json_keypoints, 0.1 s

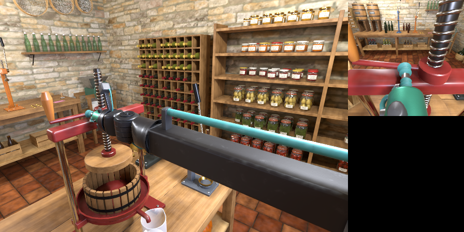R 983 907 1222, 71 70 3, 68 -70 23, 40. Camera 356 717 1403, 94 -12 -32, -14 -99 -2
{"arm": {"points": [897.0, 823.0, 1219.0, 962.5, 927.9, 1215.2, 1003.1, 885.9, 1229.1]}}

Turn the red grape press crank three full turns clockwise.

{"arm": {"points": [898.8, 817.3, 1218.2, 963.1, 922.9, 1214.3, 1004.1, 881.4, 1228.3]}}
